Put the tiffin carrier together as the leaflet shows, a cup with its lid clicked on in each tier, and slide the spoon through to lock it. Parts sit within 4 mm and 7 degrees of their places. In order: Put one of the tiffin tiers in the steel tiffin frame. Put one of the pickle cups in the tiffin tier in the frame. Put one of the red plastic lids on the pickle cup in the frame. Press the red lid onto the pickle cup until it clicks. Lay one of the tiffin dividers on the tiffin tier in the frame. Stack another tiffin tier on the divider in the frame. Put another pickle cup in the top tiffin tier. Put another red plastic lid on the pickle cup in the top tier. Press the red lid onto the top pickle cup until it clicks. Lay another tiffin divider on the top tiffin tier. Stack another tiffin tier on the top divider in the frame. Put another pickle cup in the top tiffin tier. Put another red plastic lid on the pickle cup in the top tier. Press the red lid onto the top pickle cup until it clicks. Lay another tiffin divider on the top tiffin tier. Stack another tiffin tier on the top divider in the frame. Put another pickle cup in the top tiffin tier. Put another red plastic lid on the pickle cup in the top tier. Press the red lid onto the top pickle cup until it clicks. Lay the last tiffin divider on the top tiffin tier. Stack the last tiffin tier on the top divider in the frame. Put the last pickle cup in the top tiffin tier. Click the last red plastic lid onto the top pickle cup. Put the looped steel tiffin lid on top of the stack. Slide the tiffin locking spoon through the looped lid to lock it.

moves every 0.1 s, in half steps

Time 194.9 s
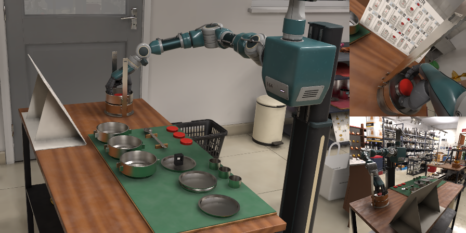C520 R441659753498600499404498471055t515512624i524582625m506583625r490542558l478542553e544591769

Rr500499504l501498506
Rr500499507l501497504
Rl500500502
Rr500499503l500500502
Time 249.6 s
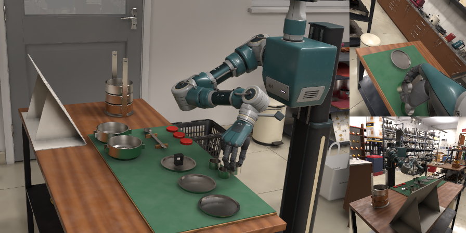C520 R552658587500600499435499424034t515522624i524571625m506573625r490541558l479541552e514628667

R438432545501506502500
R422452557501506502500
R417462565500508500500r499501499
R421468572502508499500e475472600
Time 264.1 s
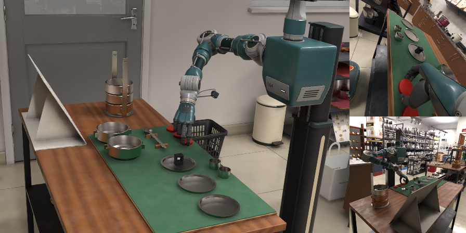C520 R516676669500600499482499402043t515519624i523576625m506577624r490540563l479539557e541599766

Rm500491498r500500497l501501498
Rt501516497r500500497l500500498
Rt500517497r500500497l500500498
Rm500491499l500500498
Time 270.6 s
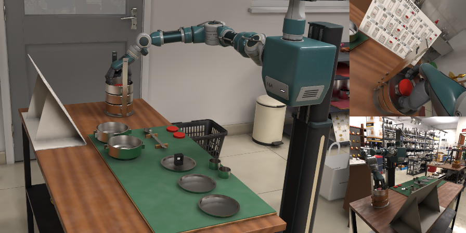C520 R441648754498600500404498471056t515511624i524582625m506583625r490540566l478539560e546588770

hold
R503490498
R503482498
R502480499
R502482499
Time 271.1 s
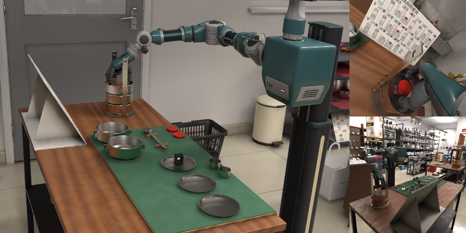C520 R441646754498600500404498471056t515511624i524582625m506583625r490540566l478539560e546587770

hold
hold
hold
Rt500506500i500494500m500494500
Rt500511500i500489500m500489500
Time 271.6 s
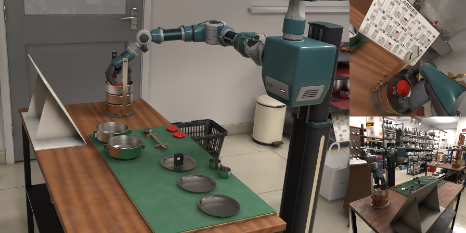C520 R441644754498600500404498471053t515513624i524580625m506581625r490540566l478539560e546587770

Rt500512500i500488500m500488500
Rt500511500i500489500m500488500
Rt500504500i500494500m500495500
Rt500503500i500497500m500496500
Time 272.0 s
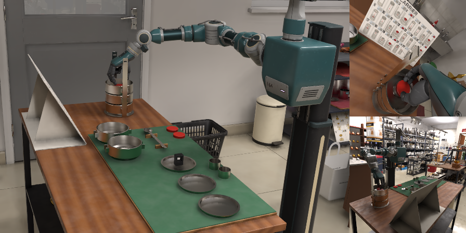C520 R441644754498600500404498471026t515526624i524566626m506567625r490540566l478539560e546587770

Rt500500499i500498500m500499500
Rt500506499i499496499m500496499r500500499l501500499
R503502498t500501500i500499500m500499500r500499500l501500500
R503512498t500506499i500498499m500497499r500500499l500500499
R503518498t500499500i500502500m500501500r500500501l500500501
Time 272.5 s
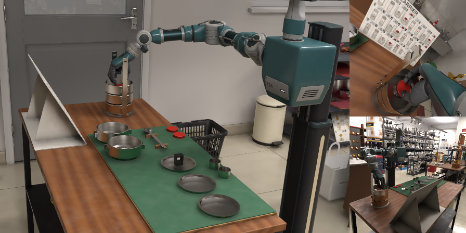C520 R441646754498600500404498471019t515529624i524563625m506564625r490540566l479539559e546587770

R503518498
R503522498t500498501m500502501
R503528498
R503530498t500502500i500499500m500499500r500500499l500500499
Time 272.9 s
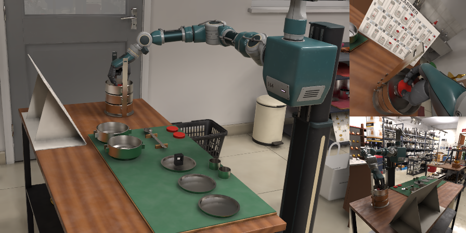C520 R441646754497600499404496471018t515531623i523564625m506564625r490540566l479539560e546588770

Rt501507499i500497500m500496499r500500497l501500497
R502530496t501507498i500496499
Rr500500497l501501497
Rt500504499i500497499m500501500r500500497l501500497
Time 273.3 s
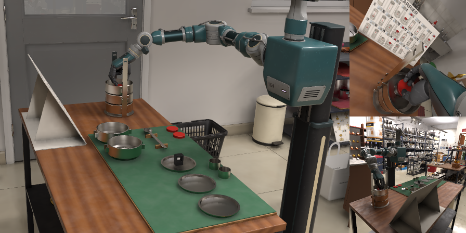C520 R441646754496600499404496471015t516532623i524564625m506560624r490540563l479539557e546588770

R501522497t500502500i500498500m500502501r500500497l500500498
R501508497t500501501m500502501r500500497l500500498
R499490498t500499501i500500501m500503501r500501499
R501468497t499494501i500505501m500506501r500500502l500500501
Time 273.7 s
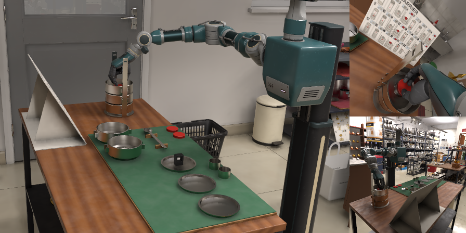C520 R441646754498600499404498471016t516532624i524563625m506563625r490540560l479539554e546588770

R502454496t499488501i500510501m500511501r500500504l500500504
R504454495t499488501i500510500m500510500r500500504l500499503
R503466498r500501503l500500502
R502482499r500500502l500500502
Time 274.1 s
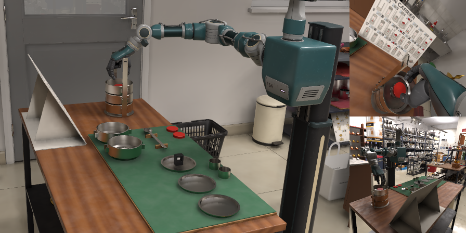C520 R441638754498600500404498471039t515520625i524574626m506574625r490540564l479539558e547587770

R502492499i500501500
hold
hold
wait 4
Rt500498500i500504500m500501500
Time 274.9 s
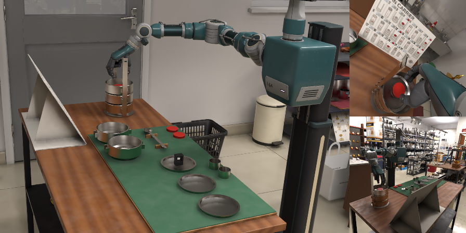C520 R441637754498600500404498471041t515519625i524575626m506575625r490540566l478539559e547587770

Rt500486501i500518499m500510500r499500506l501500502
Rt500466496i499537492m500528497r498509529l501499515
Rt501454486i498544485m499544489r496544547l497521540
Rt500462482i497531486m498540485r496583532l492563537
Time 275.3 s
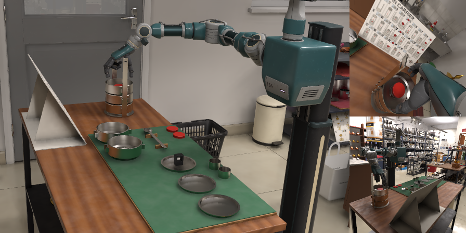C520 R441637754498600500404498471096t515485622i523611618m506604622r488552599l479540581e547587770

Rt500479485i498518489r499572510l490583506
Rt500492492i499508494m499512492r501544490l492558486
Rr502516492l499523484
Rr501508495l500508491
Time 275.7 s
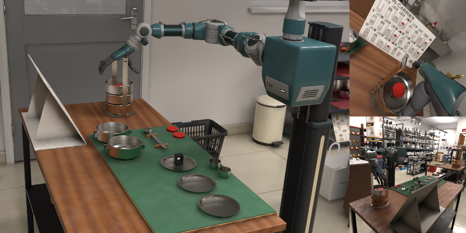C520 R441637754498600499404498471096t515464606i521629607m504630609r487627607l468620589e547587770

R504486500
R504466500
R503436498
R502410499
